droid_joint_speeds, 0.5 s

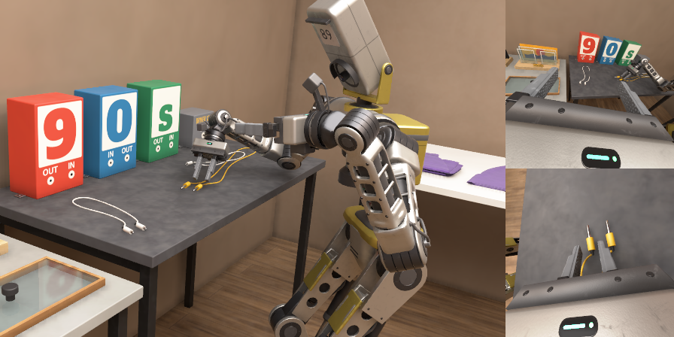R joints 7 46 10 110 -99 90 -44, 420 -297 37, 31 56 -77, 87 -49 0, 30. L joints 26 57 33 101 -63 87 -30, 403 366 353, 58 -80 -16, -81 -59 -2, 110. Torso joints 364. Base. Camera 661 1401 580, -22 -93 -28, -97 21 9

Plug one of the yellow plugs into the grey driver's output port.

[-0.02, -0.05, -0.09, -0.03, -0.08, -0.09, -0.04, 0.72, 0.00, 0.00, 0.00, 0.00, 0.00, 0.00, 0.00, 0.00, 0.000, 0.000, 0.000, 0.000]
